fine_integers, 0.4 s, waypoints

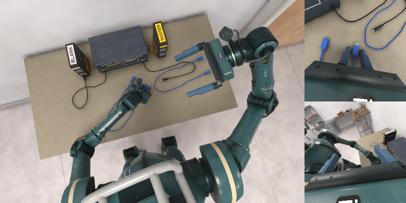R 353 -180 510, -6 93 -36, 98 -2 -19, 110. L 462 -72 16, 41 -44 -80, -73 -68 0, 31. Base. Camera 216 -47 1054, 16 -4 -99, -26 -97 -1
35257,-18031,51046,-15481,-13334,-8426,11000,46228,-7229,1562,25321,-10975,8469,3080,0,0,0

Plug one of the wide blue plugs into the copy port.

35334,-18061,51012,-15481,-13326,-8422,11000,46240,-7226,1567,25356,-10977,8363,2264,1,-4,0
